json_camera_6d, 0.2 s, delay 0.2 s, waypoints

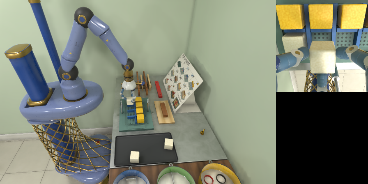R -54 42 1096, 2 80 60, -45 54 -71, 45, tips 0 -30 146, 27 16 146, -26 15 146. Base. Camera 817, -2 -80 -60
{"arm": {"position": [-0.054, 0.042, 1.096], "rotation": [0.892, 0.253, -0.373, -0.451, 0.543, -0.709], "gripper": 0.045, "thumb": [0.000, -0.030, 0.146], "index": [0.027, 0.016, 0.146], "middle": [-0.026, 0.015, 0.146]}, "base": [0.000, 0.000, 0.000]}

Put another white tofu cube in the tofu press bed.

{"arm": {"position": [-0.053, 0.053, 1.106], "rotation": [0.892, 0.254, -0.375, -0.452, 0.548, -0.704], "gripper": 0.031, "thumb": [0.000, -0.026, 0.145], "index": [0.022, 0.014, 0.144], "middle": [-0.021, 0.012, 0.144]}, "base": [0.000, 0.000, -0.001]}
